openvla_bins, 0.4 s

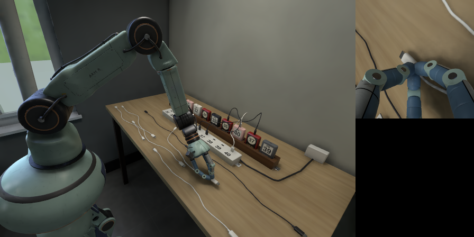R 130 230 684, 42 90 -14, -46 34 82, 0, tips 0 -7 147, 7 3 146, -8 3 147. Base. Camera 556, 3 -88 -48

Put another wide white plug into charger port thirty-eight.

129 104 115 128 128 128 0 128 128 128 128 128 128 128 128 128 128 128 128
